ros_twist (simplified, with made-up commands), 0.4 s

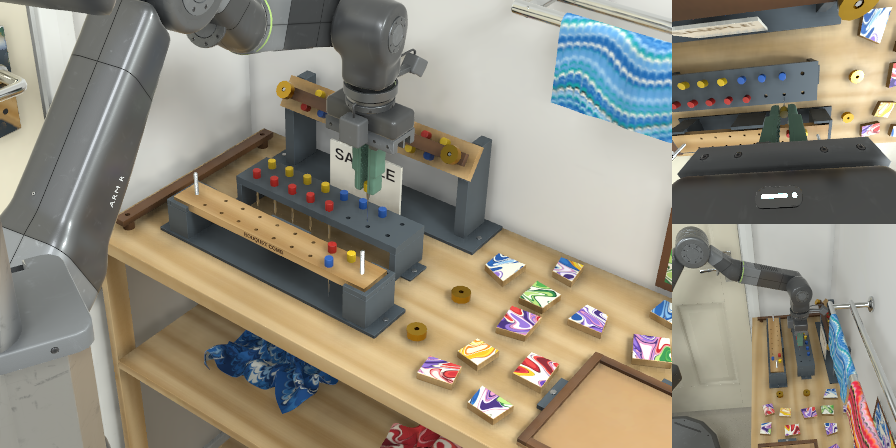R 367 -566 132, 0 0 -100, -91 -42 0, 11. Camera -747 37 944, 73 -37 -57, -44 -90 1

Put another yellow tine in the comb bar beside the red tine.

twist: {linear: {x: -0.042, y: 0.129, z: 0.037}, angular: {x: 0.00, y: 0.00, z: 0.00}}
gripper: {position: 0.000}
